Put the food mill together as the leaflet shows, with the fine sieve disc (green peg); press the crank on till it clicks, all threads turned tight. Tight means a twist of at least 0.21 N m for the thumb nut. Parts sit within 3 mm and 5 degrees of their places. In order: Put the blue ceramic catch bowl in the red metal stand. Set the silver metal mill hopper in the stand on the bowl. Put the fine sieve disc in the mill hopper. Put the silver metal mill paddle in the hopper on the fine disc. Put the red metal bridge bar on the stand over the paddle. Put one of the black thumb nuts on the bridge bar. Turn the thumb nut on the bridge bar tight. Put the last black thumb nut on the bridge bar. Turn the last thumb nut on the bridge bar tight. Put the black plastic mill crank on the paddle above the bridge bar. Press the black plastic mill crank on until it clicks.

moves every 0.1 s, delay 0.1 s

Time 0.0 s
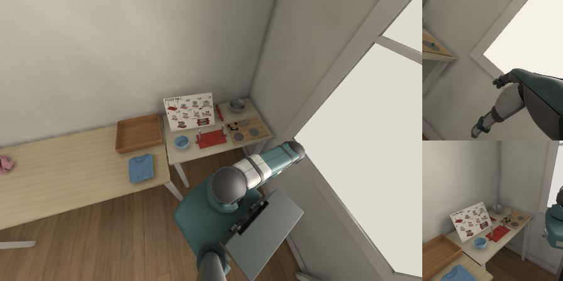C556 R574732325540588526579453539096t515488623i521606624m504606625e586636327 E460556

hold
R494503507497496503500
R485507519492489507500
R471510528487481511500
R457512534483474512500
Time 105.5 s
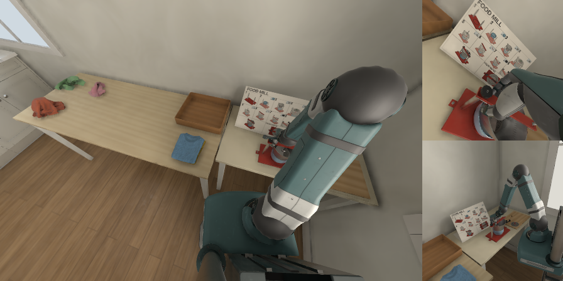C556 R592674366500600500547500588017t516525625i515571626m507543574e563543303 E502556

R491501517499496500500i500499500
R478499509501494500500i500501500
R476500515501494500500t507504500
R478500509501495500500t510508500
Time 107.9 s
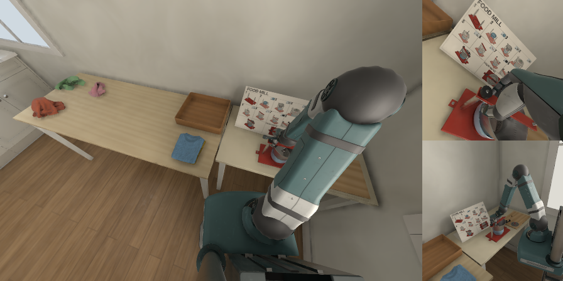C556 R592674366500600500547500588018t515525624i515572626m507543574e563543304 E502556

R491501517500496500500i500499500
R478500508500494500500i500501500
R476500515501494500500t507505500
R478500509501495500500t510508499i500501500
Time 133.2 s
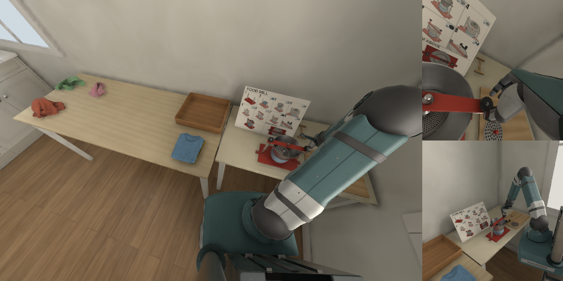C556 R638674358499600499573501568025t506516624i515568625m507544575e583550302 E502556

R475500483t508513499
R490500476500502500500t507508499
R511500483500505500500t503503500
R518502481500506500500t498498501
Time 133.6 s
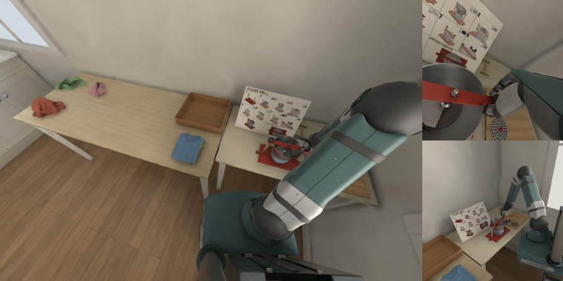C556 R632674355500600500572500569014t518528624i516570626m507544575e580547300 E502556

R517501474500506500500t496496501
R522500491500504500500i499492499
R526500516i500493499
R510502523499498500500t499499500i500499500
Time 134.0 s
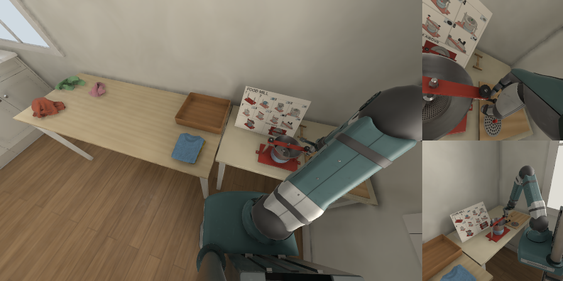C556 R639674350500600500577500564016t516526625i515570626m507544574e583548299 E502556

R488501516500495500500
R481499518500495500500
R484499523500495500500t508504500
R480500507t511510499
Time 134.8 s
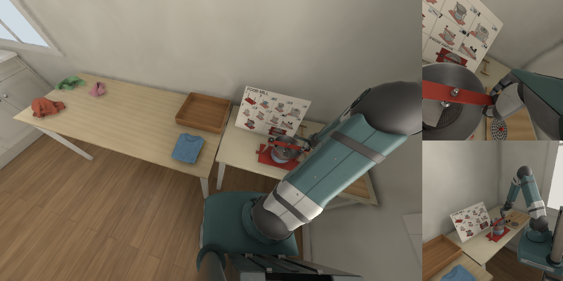C556 R632674355500600500572500569015t518527623i515570626m507544575e580547300 E502556

R515501472500506500500t496496501i499495499
R506500476500504500500i500491498
Ri500492498
Ri500498500
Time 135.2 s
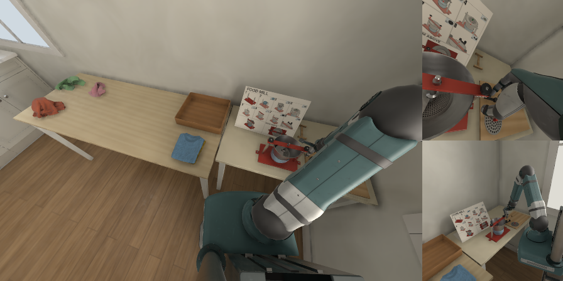C556 R636674348500600500577500564016t516526624i515569625m507544574e581547297 E502556

Ri500501501
hold
hold
R516501515
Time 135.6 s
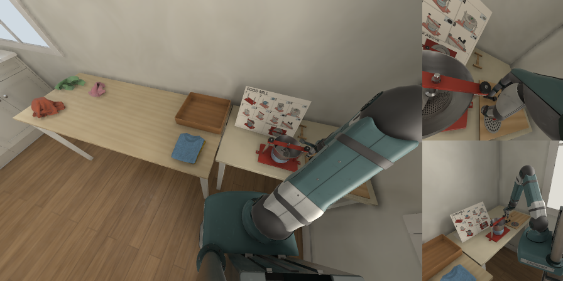C556 R637674347500600500577500564016t515525624i515569626m507544574e581547296 E502556

R527501528
R510501524500497501500
R486500516500495500500
R480499519500494499500t504502500
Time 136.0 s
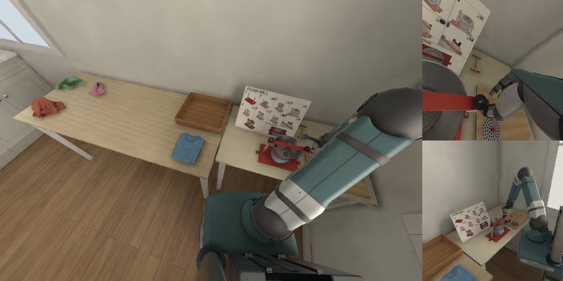C556 R642675354499600499576501565019t511523624i515569626m507544574e584550300 E502556

R484500523500495500500t508504501
R480500506501497500500t511511500
R475500483t509513499
R489500478501502500500t510512499
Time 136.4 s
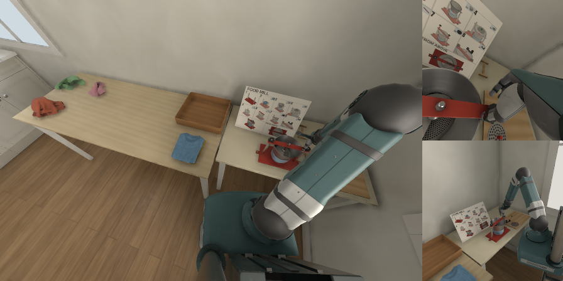C556 R635675359500600499571501570023t510519625i515569626m507544574e581549301 E502556

R511500483500505500500t505504499
R519502481500506501500t498499500
R517502474500507501500t496496500
R522500490i499492498
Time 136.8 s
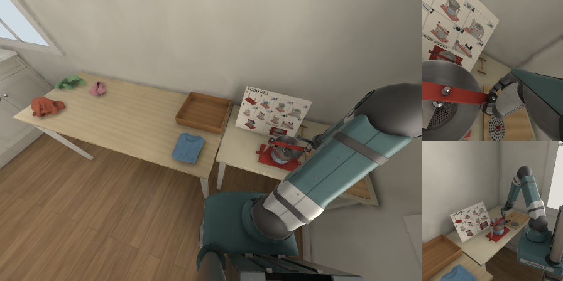C557 R635675352500600500575500566016t519529624i516575627m507544575e581548297 E502556

R526501515499501500500i500493498
R510501523499497500500i500499499
R488500514500496500500t500495500i500505500
R481499502501497499500i500506501
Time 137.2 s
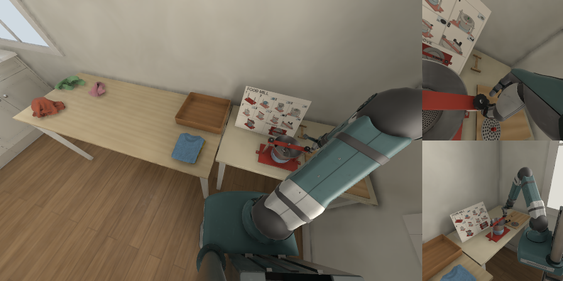C556 R642675354499600499576501565019t511521624i515567624m507544575e584550299 E502556

R486500498t509499501
R494501498500500500500t507500500
R498501498499498500500t501500500
R498500499494488494500
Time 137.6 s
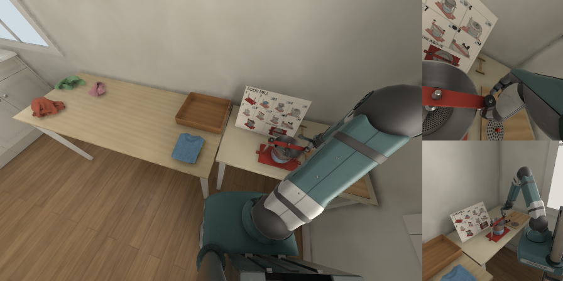C556 R637675355500600500574500567024t516520624i515573625m507544575e582549300 E502556

R497500501490478488500
R496501502489473484500
R496501502489472482500
R496501500491473480500
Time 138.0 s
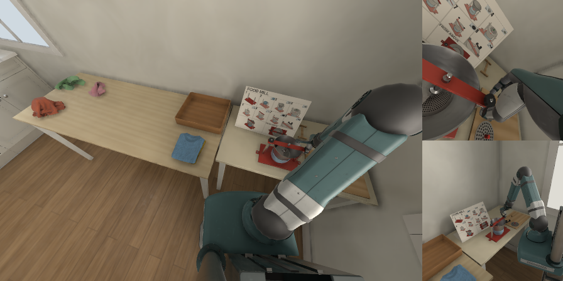C556 R637675355517598490553500585024t516520624i515573625m507544575e581549301 E502556

R496502500493477480500
R497501500496486487500
R499500500498495495500
hold
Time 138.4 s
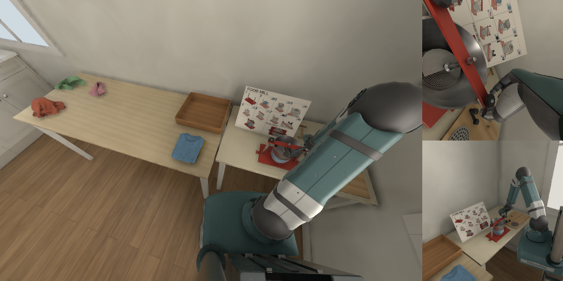C556 R636675355545589490523500597024t516520624i515573625m507544575e580549302 E502556

hold
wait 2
R500501500
hold
R500501501500500500500
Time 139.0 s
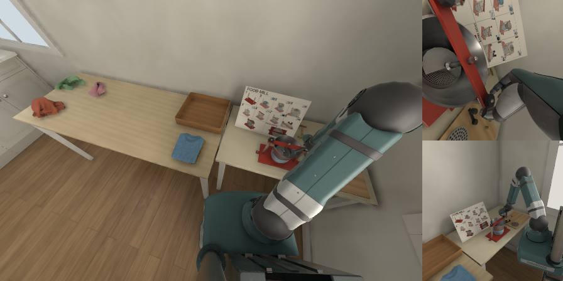C556 R636675355546588489522500598024t516520624i515573625m507544575e580549302 E502556

hold
R500500500
hold
Rt499511500i500490500
Rt500508499i501492499m500500499
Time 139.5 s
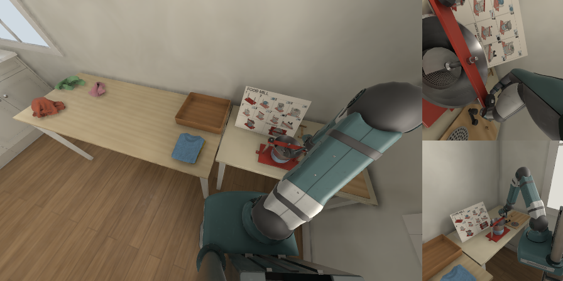C556 R636675355546588490522500598024t516520624i515573625m507544575e581549302 E502556

Rt500503500i500496500m499500500
Rt500506499i500493499
Rt501520495i502481494m500500497
Rt503532488i505469487
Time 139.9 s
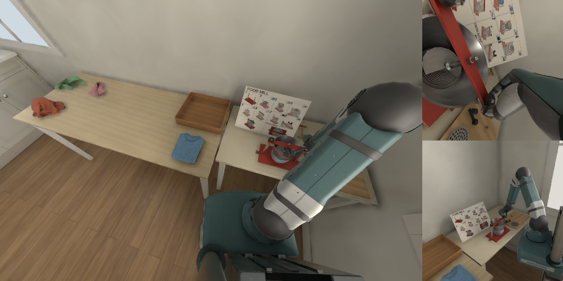C556 R636676355546588490522500598014t515525624i515566625m506544574e581549302 E502556

Rt504535486i506468485m500500497
Rt504532487i505470487m500500497
Rt503525492i504478492m500500497
Rt502523492i503479492m500500497
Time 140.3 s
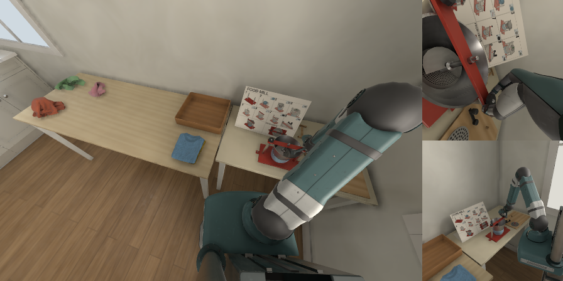C556 R636676355546588490522500598011t515528624i516563625m506544570e581550303 E502556

R501498500502506505500t503527490i503476490m500500497
R502497500504515514500t503529489i503474489m500500497
R504497500507523519500t503525491i502478491m500500497
R504497500509526520500t504529489i501473488m500500497
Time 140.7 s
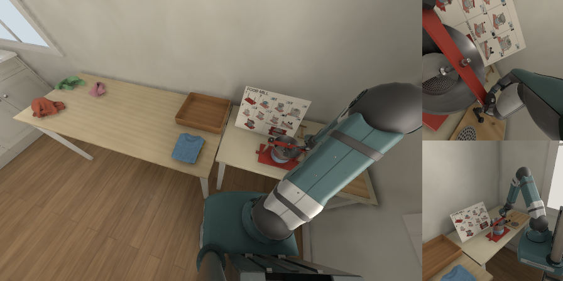C556 R637676355532594488536500593011t514528624i518563625m506544566e581549302 E502556

R504496499511528518500t507532487i504471487
R504496498512528516500t509534486i504470486m500501498
R504496498513528514500t510533486i504471486
R504497496515529513500t511532487i504472487
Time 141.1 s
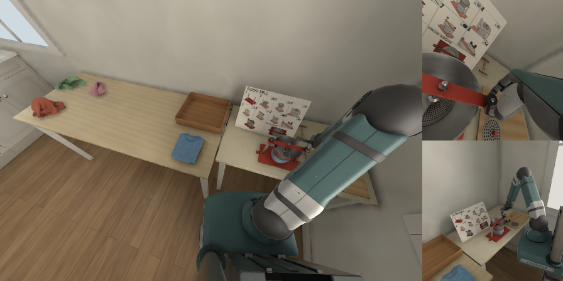C556 R636676355502600497570500571011t509528624i516562625m506545563e582549300 E502556

R504497495517529511500t514530489i504474489
R504498494518528509500t517528490i503476490
R503498494515522507500t519526491
Rt521525492i502477491
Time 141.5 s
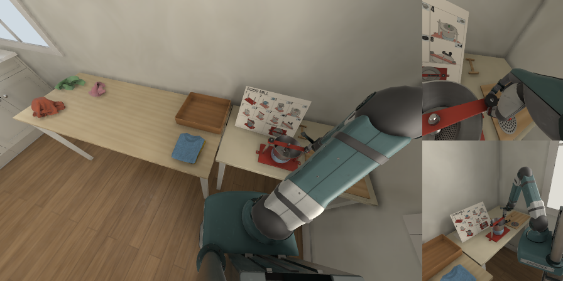C556 R637676355490597523593500538010t503529622i517563625m506545563e583549300 E502556

R502499497502503501500t523523493i502479492
Rt523521494i502481493
Rt522520495i502483494
Rt510510498i500491497
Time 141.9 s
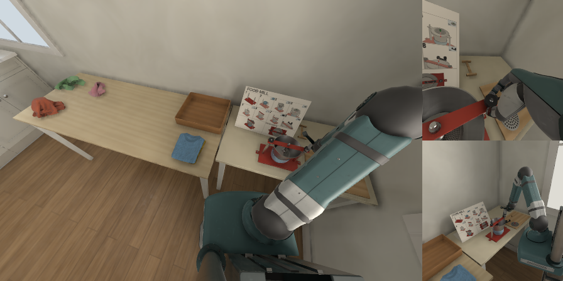C556 R637675355490596527594501534011t505528623i516564625m506545563e583549299 E502556

Rt498501500i499500500
Rt498498500i500502500
Rt499497500i500504500
Rt504492500i500509500m500499503
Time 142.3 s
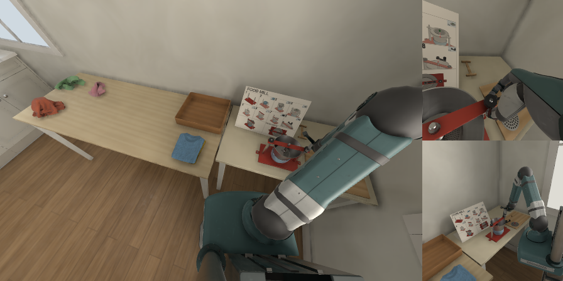C556 R637675355490596527594500533015t503526623i516566626m506545563e583549299 E502556

Rt509491501i499510500m500499507
Rt509495501i499509500m500498507
Rt507499501i500502500m500499507
Ri500499500m500500505
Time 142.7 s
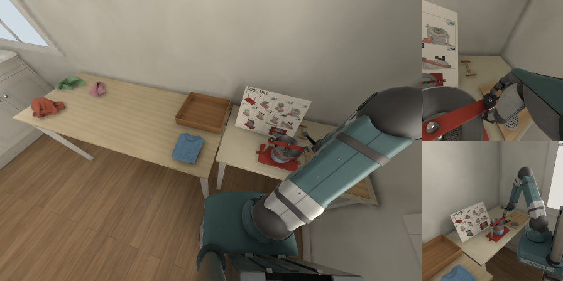C556 R637675354490596527594501533027t511518624i515576626m506543570e584549299 E502556

Rt504502501
R500500500t504502500
Rt504502500i500499500m500500501
Rt504502500
Rt504502500
R500494500t502505499i500496499
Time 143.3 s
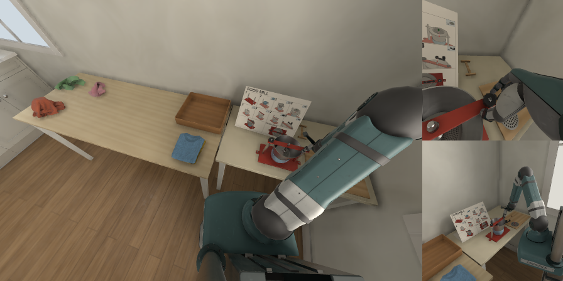C556 R637675354490596527594501533025t515519624i515574626m506543574e583549299 E502556

R500482500t501516497i501485497m500500498
R505478498501501500500t501527492i503473492m500500497
R513484495501503499500t502530490i504471489m500500497
R525497491500505500500t499488503i499512503m500500502
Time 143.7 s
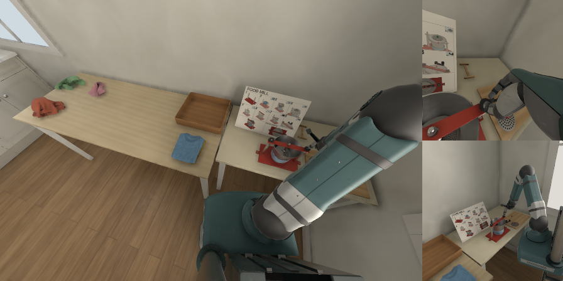C556 R639668354491595528595500532000t516539620i517554620m506543572e581546296 E502556

R538510487500507500500m500500502
R545520485500508500500i498518505m500500502
R547526484500508500500m500500501
R546531484499507500500t500498500
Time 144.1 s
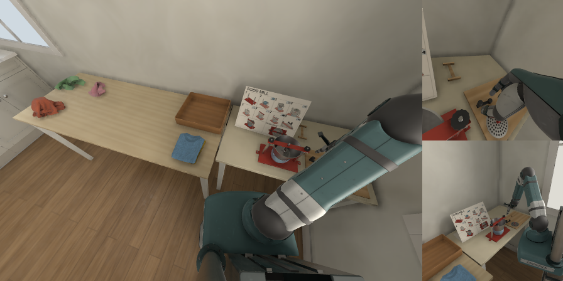C556 R655674349493596529598500522019t515523624i515570625m507543573e588550296 E502556

R544536486498505501500
R539540491498504501500
R533545496
R525544500500501498500
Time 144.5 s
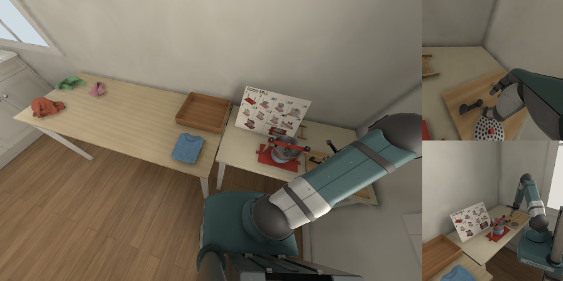C556 R672690344493596527599503514020t515522624i515571626m507543574e602564298 E502556

R516537502
R508524503
R503510501
hold
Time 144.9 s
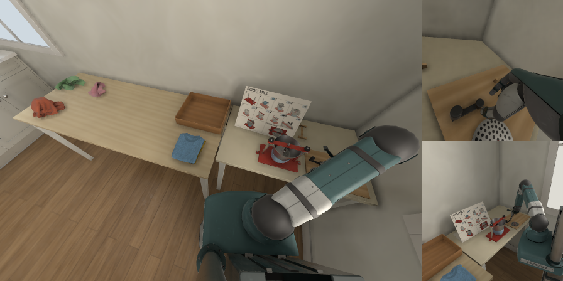C556 R678703345495596527599501514020t515522624i515571626m507543574e611578301 E502556

R500500499500500499500
hold
hold
R499507503500499500500
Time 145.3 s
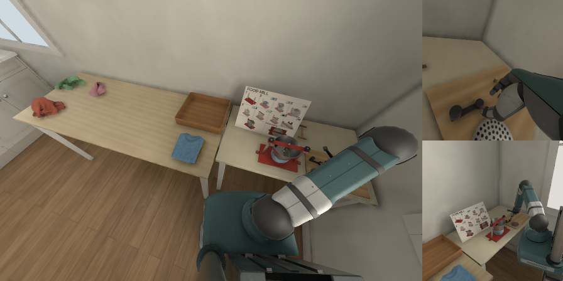C556 R678703345496596527599500514020t515522624i515571626m507543574e611579301 E502556

R499514506
R500517507500499500500
R500515507
R499513505500499500500
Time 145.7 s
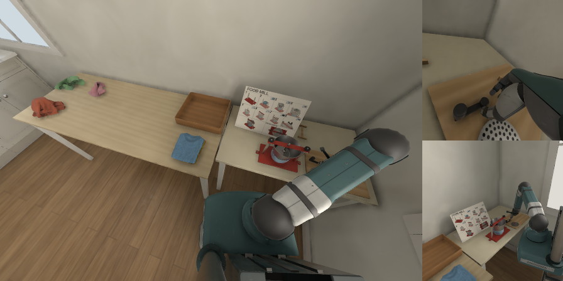C556 R678709348495596527599501515020t515522624i515571626m507543574e612583303 E502556

R499510504
R499506502
hold
R499502500500500500500t500505500i500495500
